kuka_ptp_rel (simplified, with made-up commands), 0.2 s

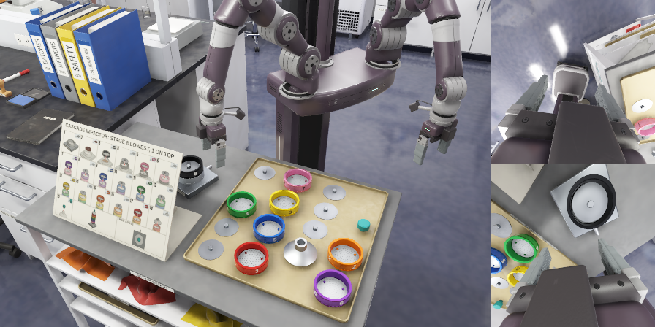R joints 83 36 -5 127 -3 19 12, 102 -539 115, -1 -6 -100, -100 2 1, 94. L joints -21 32 22 91 0 36 21, 449 35 107, 0 0 -100, 0 -100 0, 94. Torso joints 706. Base. Camera 1050 -918 877, -70 36 -62, 49 87 -4

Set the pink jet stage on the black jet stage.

R: PTP_REL {A1 -6.49, A2 -4.05, A3 3.24, A4 7.08, A5 -6.84, A6 -7.53, A7 13.32}
R: GRIP(94.0)
